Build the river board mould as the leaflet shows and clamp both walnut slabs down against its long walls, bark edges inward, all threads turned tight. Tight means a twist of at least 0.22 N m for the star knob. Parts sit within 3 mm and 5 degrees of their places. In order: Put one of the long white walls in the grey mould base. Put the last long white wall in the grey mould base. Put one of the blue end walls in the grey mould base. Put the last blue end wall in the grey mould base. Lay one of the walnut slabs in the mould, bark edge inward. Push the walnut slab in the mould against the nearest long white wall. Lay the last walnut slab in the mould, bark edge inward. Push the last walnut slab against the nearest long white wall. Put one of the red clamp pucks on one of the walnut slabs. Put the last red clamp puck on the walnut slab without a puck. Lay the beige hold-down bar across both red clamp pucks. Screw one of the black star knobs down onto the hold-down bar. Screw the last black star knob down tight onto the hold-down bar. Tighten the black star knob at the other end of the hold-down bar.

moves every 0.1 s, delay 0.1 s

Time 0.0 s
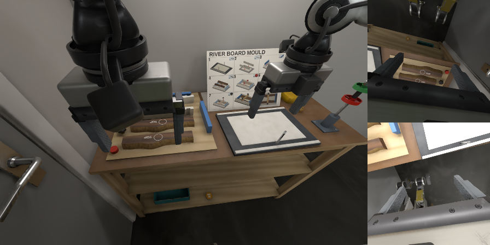C545 R563561321501600500599499513110e613491272 L486549287500600500401500487110e430462252 E493545

hold
B500500498
B500500492
B500500484
B500500475
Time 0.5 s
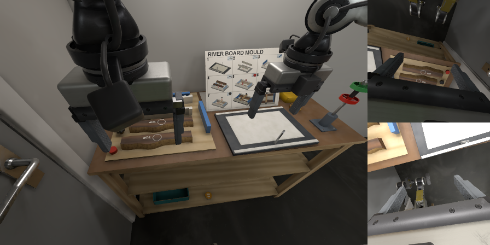C545 R563561321501600500599499513110e613491272 L486549287500600500401500487110e430462252 E493545

B500500468
R501500500 B500500460
B500500453
R501500499 L501500500 B500500446
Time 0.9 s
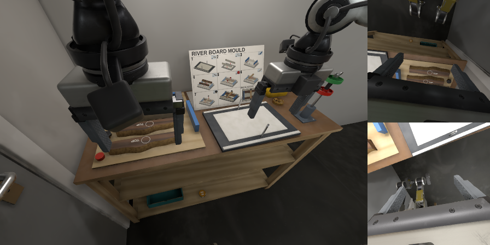C545 R563561321501600500599499513110e612491274 L486549287500600500401500487110e430462251 E493545

B500500441
B500500435
B500500430
B500500426
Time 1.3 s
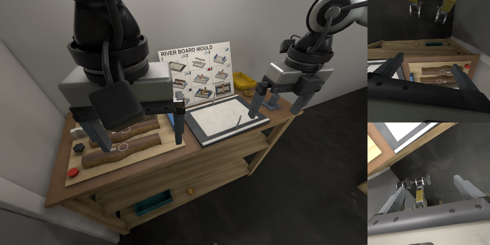C545 R563561320501600500599499513110e613491271 L486549287500600500401500487110e430462253 E493545

B500500423
B500500420
B500500418
B500500417
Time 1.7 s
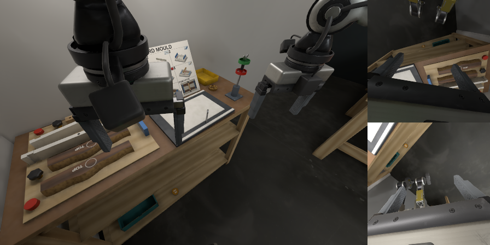C545 R563561320501600500599499513110e612491275 L486549287500600500401500487110e429462250 E493545

B500500417
B500500417
B500500419
B500500421
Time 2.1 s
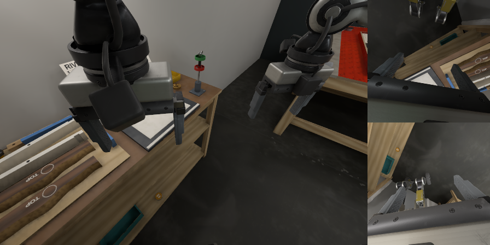C545 R563561320501600500599499513110e612491275 L486549287500600500401500487110e429462250 E493545

B500500424
B500500428
B500500433
B500500438
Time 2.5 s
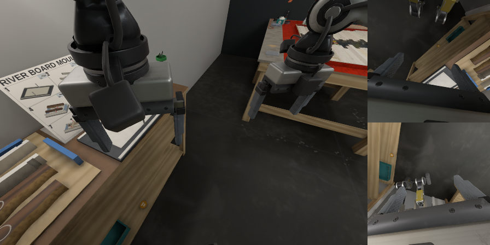C545 R563561320501600500599499513110e613491271 L486549287500600500401500487110e430462253 E493545

B500500443
B500500450
B500500457
B500500464
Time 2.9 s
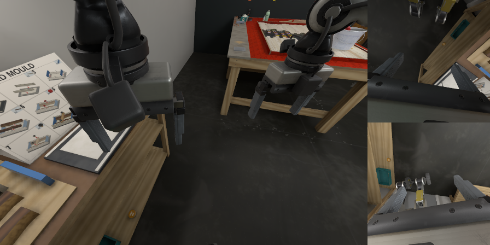C545 R563561320501600500599499513110e613491273 L486549287500600500401500487110e430462251 E493545

B500500471
R499500501 B500500479
B500500488
L499500500 B501500496
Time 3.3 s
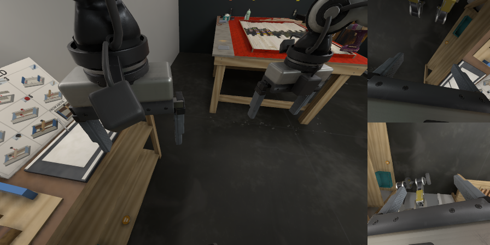C545 R563561321501600500599499513110e613491272 L486549287500600500401500487110e430462253 E493545

B507500500
B517500500
B529500500
B541500500
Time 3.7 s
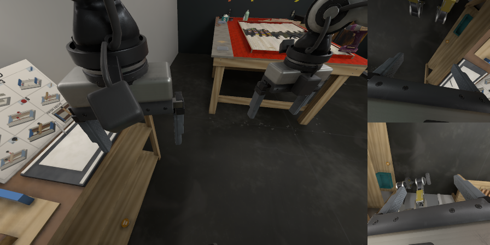C545 R563561321501600500599499513110e613491271 L486549287500600501401500487110e430462251 E493545

B550500500
B557500500
B562500500
B565500500
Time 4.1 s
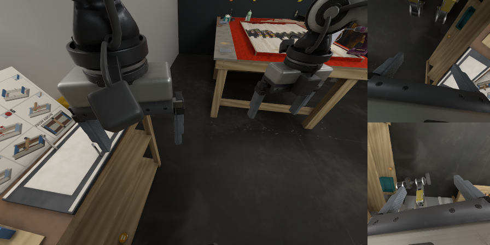C545 R563561321501600500599499513110e613491272 L486549287500600500401500487110e430462253 E493545

B566500500
B564500501
B561500501
B555500500
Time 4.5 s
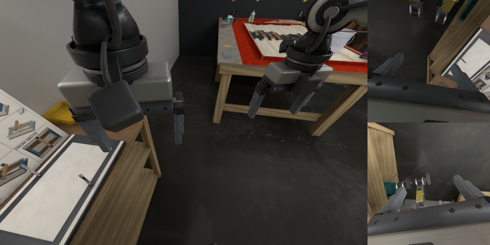C545 R563561321501600500599499513110e613491272 L486549287500600500401500487110e430462252 E493545

B548500500
B538500500
B528500500
B516500500
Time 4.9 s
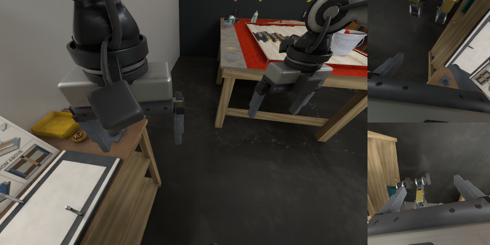C545 R563561321501600500599499513110e613491270 L486549287500600500401500487110e431462251 E493545

B506500502
B500500509
B499500521
R499500500 L499500500 B500500534
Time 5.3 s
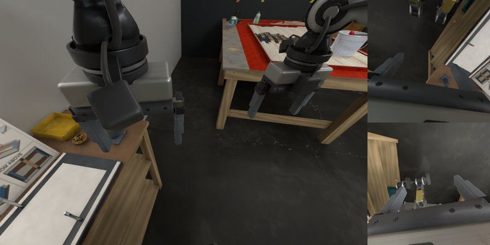C545 R562561321501600500599499513110e613491272 L486549287500600500401500487110e430462253 E493545

B501500547
R499500501 B501500557
B500500565
R499500500 B500500571
